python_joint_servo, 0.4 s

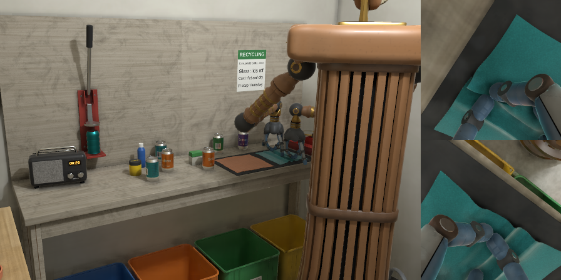R joints -4 50 -80 84 49 -94 -37, 510 235 21, 1 0 -100, -51 86 0, 0, tips 0 -10 174, 124 0 174, 0 6 172, -124 0 174. L joints 63 45 -83 96 45 -99 147, 649 359 21, 0 0 -100, 52 -86 0, 0, tips 0 11 174, 118 0 176, 0 -8 172, -116 0 176. Torso joints 515. Base. Camera -1853 336 739, 95 16 -26, 17 -99 1
right.servo_j([-0.074, 0.876, -1.395, 1.471, 0.851, -1.640, -0.654])
right.gripper.move(0.000)
right.move_thumb(0.000, -0.010, 0.174)
right.move_index(0.124, 0.000, 0.174)
right.move_middle(0.000, 0.006, 0.172)
right.move_ring(-0.124, 0.000, 0.174)
left.servo_j([1.107, 0.782, -1.449, 1.672, 0.781, -1.725, 2.560])
left.gripper.move(0.000)
left.move_thumb(0.000, 0.011, 0.174)
left.move_index(0.118, 0.000, 0.176)
left.move_middle(0.000, -0.008, 0.172)
left.move_ring(-0.116, 0.000, 0.176)
torso.move(0.515)
base.move(0.000, 0.000, 0.000)

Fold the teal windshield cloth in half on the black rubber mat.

right.servo_j([-0.079, 0.895, -1.374, 1.502, 0.869, -1.680, -0.639])
right.gripper.move(0.007)
right.move_thumb(0.000, -0.013, 0.179)
right.move_index(0.146, 0.000, 0.157)
right.move_middle(0.000, 0.013, 0.179)
right.move_ring(-0.146, 0.000, 0.157)
left.servo_j([1.106, 0.794, -1.422, 1.707, 0.798, -1.770, 2.570])
left.move_thumb(0.000, 0.008, 0.172)
left.move_index(0.115, 0.000, 0.177)
left.move_middle(0.000, -0.003, 0.169)
left.move_ring(-0.115, 0.000, 0.177)
